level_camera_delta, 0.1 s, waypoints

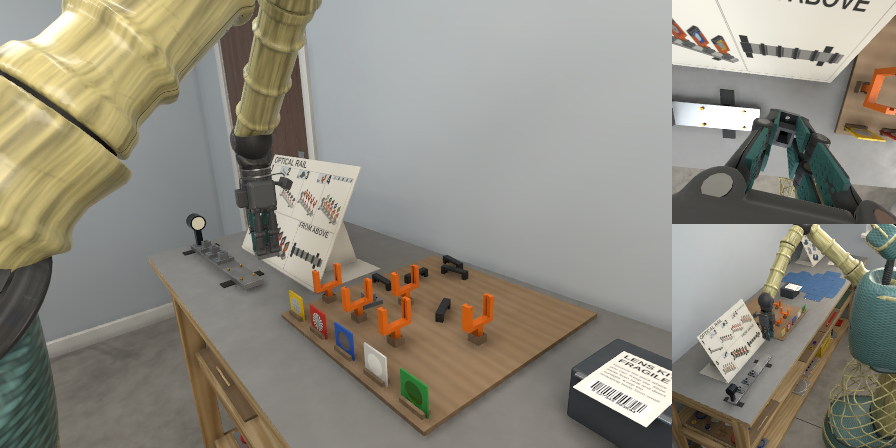R -183 305 876, 0 100 -1, 42 -1 -91, 21. Base. Camera 1284, -2 30 95, 100 8 0

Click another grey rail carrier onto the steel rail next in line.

R480506523501497501479 B500500500
